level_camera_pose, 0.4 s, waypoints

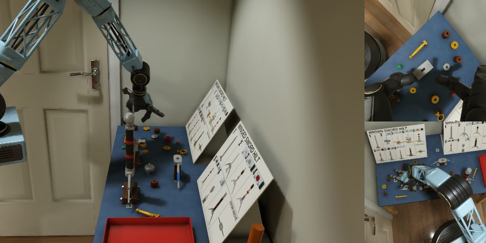R -176 682 1639, -7 94 32, 69 -18 70, 44, tips 0 -35 158, 30 122 159, 0 32 160, -30 123 158. Camera 791, 2 37 93, 100 -4 0
R456671660493594532569482570044t500500500i500500500m500500500r500500500

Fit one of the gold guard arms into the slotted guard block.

R445680670510598517591484539044t500499501i500503497r500502499
